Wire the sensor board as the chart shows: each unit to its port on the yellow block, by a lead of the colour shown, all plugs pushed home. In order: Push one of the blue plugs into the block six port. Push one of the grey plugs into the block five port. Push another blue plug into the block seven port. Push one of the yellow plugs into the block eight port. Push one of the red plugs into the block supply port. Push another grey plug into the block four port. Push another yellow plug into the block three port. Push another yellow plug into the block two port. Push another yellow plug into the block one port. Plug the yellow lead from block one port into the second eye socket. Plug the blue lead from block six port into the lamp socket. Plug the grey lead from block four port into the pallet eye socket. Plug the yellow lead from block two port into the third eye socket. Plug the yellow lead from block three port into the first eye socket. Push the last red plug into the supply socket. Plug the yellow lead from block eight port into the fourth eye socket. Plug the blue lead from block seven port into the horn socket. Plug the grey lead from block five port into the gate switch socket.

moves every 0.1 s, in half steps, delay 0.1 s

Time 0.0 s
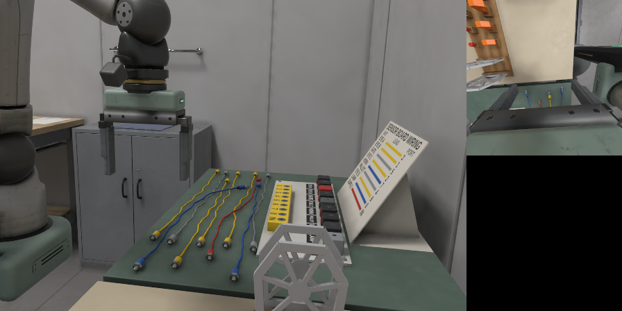C512 R467539403500600500401500517110e395453451

hold
B504500500
B515500500
B530500500
B544500500
B553500500
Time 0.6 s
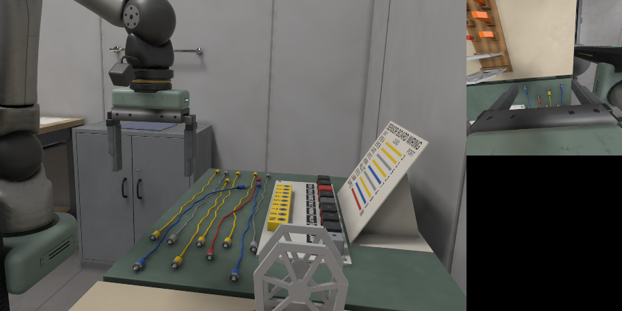C512 R469539417500600500401500517110e398453463

B557500499
B556500499
B552500500
B543500500
B531500500
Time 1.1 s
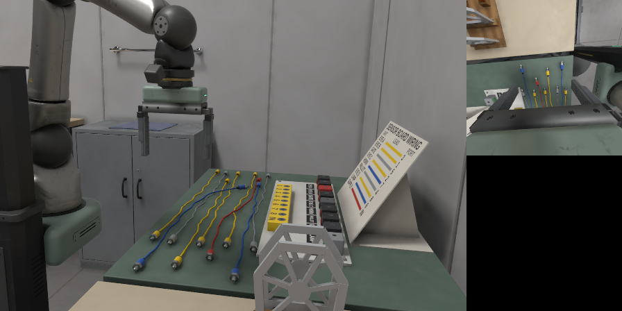C512 R474539444500600500402500517110e402453492

B516500500
hold
hold
hold
hold
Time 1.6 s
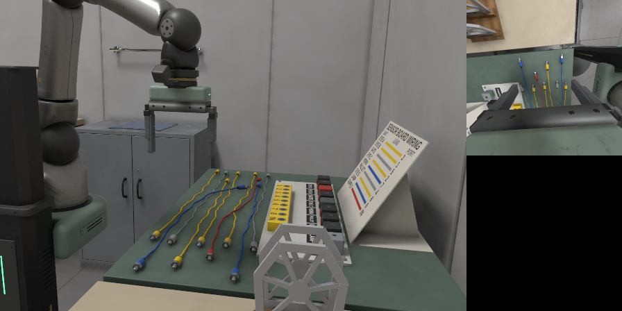C512 R474539447500600500402500517110e403453496

hold
hold
R501502506500504500460
R501504512498510500460
R503506522498518500460
R505508532496524501460
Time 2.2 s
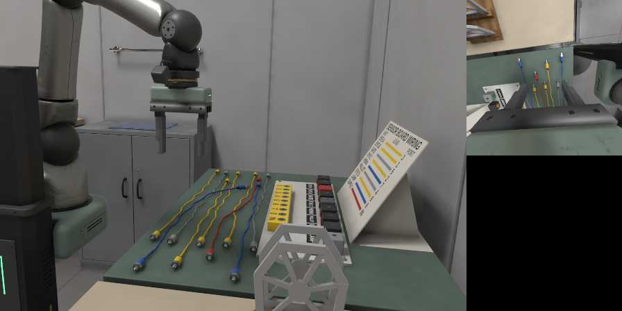C512 R475540451500600499404500527035e403453497

R505512542494530501474
R507512548496536501500
R507512548497536503500
R506514546495536503500
R507514548497538503500
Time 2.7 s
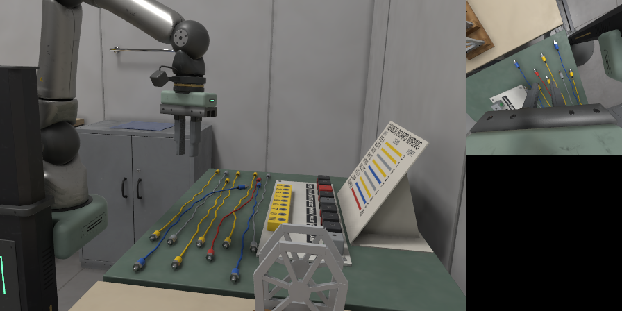C512 R476543462497600495416500555024e401452500

R507512550497538503500
R507514548497536505500
R507514550497536505500
R507514550497538505500
R507514548497538505500
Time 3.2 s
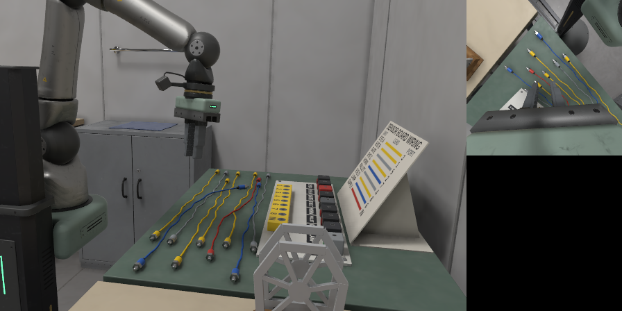C512 R478547476491599494441500581024e404452502

R507512548497536505500
R509512549499536504500
R509512549499538504500
R508514547499538504500
R507514550499536504500
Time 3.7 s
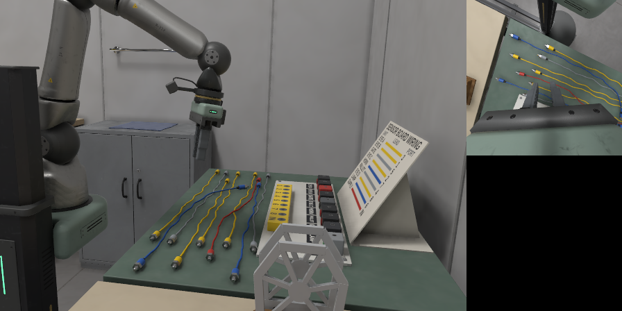C512 R480551489485599496474500596024e409453503

R507514550499536504500
R509514549499538506500
R509512549501538506500
R509514549501536504500
R507512548501536504500e520506498
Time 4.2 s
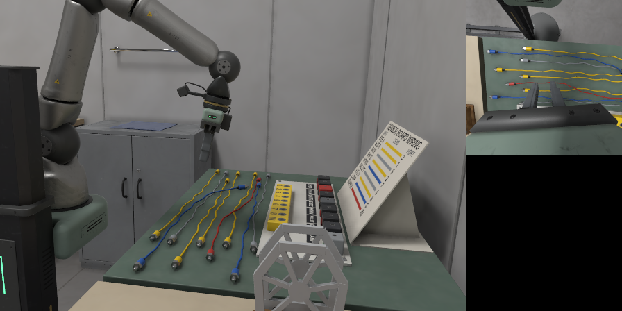C512 R483555505479598502512500599024e415455504

R509514549501538506500
R508514547503538505500
R509514549503536503500
R509512549503536503500
R509512549503536505500
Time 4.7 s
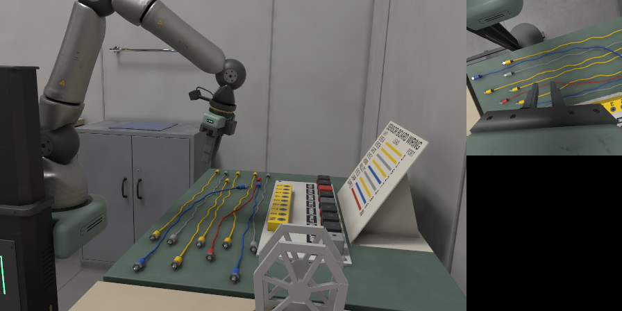C512 R485558517477597511543500590024e420457505

R511514549503536505500
R511514549503538503500
R509512549503538503500
R509512549505536503500
R510514547505536503500
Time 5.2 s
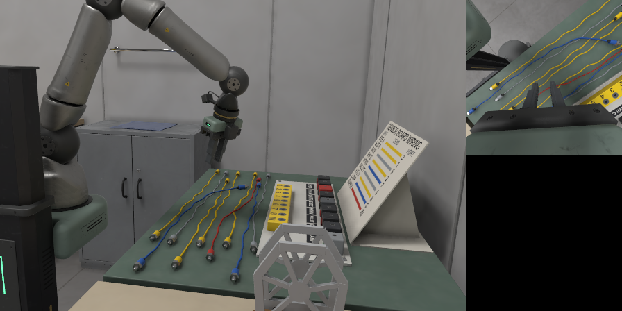C512 R488562532479595523575500567024e424458507

R510514547505536503500
R510512547505538503500
R511512549504538501500
R509514549504536501500
R509514549506536501500
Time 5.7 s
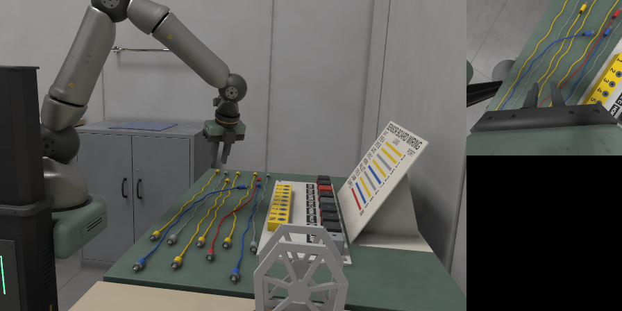C512 R490566544486594532592500539024e426459510

R510514547506536501500e502502502
R510512547506536501500
R510512545506538501500
R510514547506538501500
R512512546506536499500
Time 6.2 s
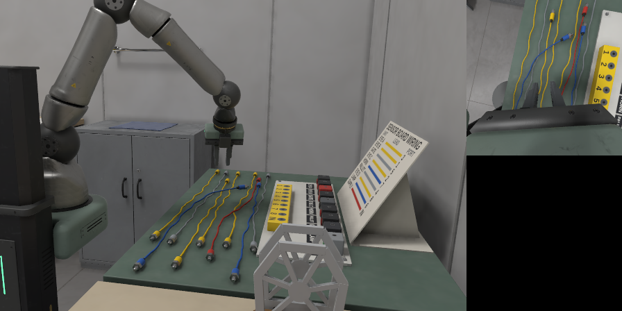C512 R494570558500591541600500501024e427460513

R510512547504536499500
R508512547506538499500
R510514547506538499500
R510514545506536499500
R510512547505536497500
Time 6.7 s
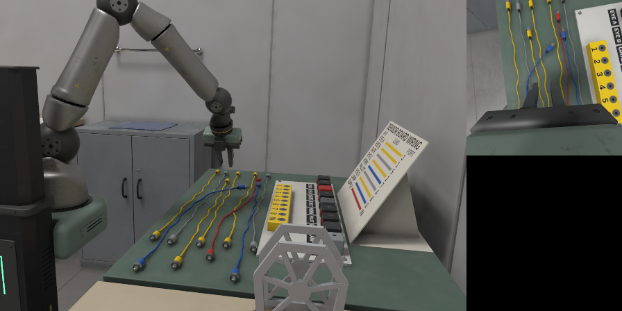C512 R496573571515589543594500466024e427460518

R510512547505536497500
R512516544503538497500
R513520542503538497500
R511522541505536497500
R513524538505536495500
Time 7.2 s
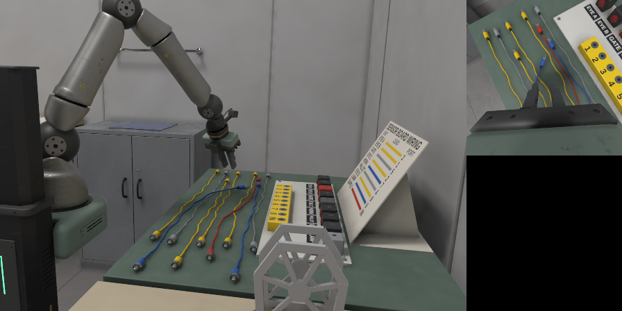C512 R500579583532587538576500435024e427462527

R515526538503538495500
R515526538503536495500
R511526532503532495500
R512522526502528498500
R507514521502520498500
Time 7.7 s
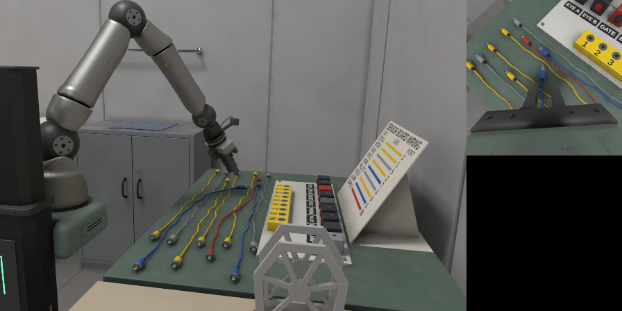C512 R503585592544585529554500416024e425467545

R503508512502512498500
R504504501500506498500
R500502502
hold
hold
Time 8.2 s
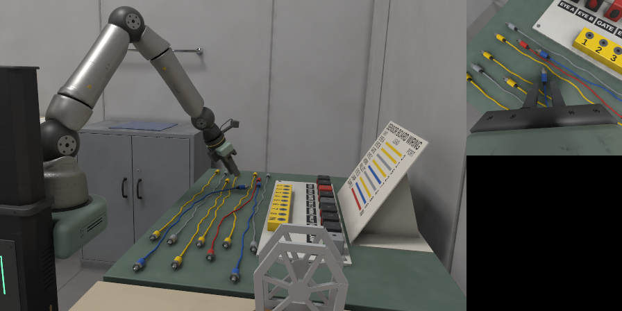C512 R504586593547584527549500413024e423469549

hold
R505508503503500495500
R510516506508500488500
R516522507510500481500e573512441
R519522510513500477500
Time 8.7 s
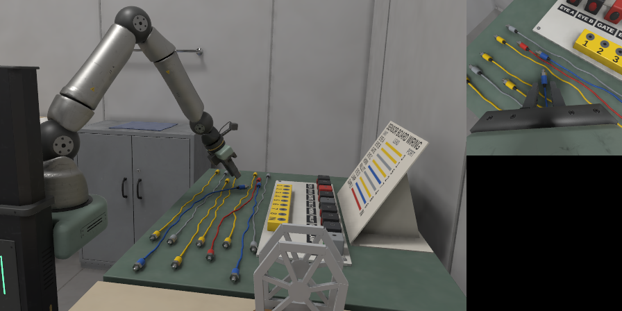C512 R506590594556577531549499413024e433470542

R518524516515498476500
R518524515515498476500
R513524511511500483500
R510526508507500492500
R507522505
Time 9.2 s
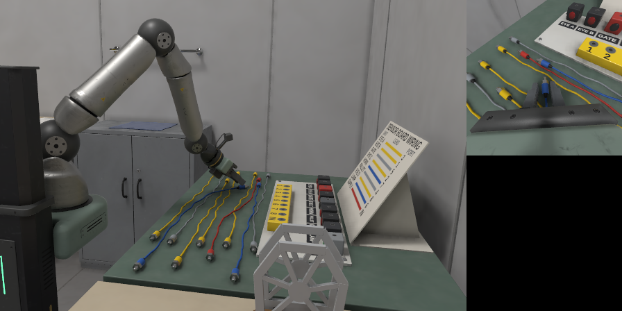C512 R510596597566565538550500413024e448479537

R504514501
R500506500
R500502500
hold
R500500500500500498476
hold
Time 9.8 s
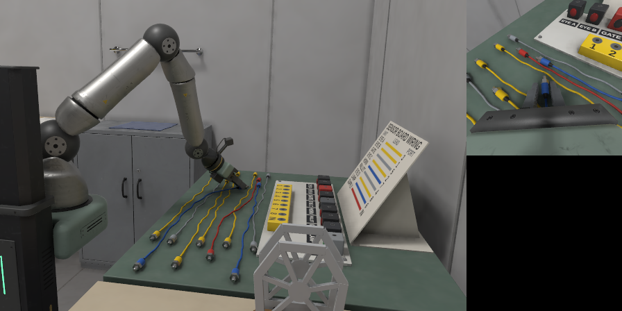C512 R510598598566564538550500413024e450481537

hold
hold
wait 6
R502490498498500502500
R502478498497500507500
R501464496492500512500
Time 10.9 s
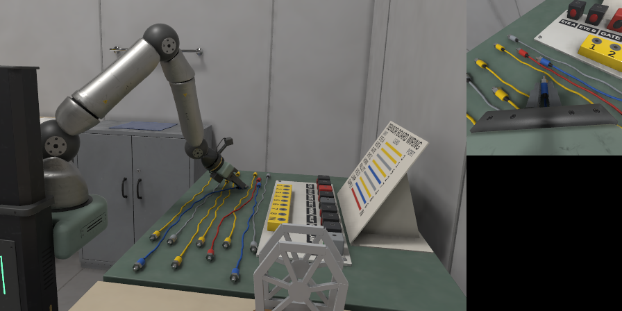C512 R510597597566565538550500413014e448479537

R500456492489500517500
R500458490490500519500
R502466489490500519500
R502472489489500517500
R500472492491500516500
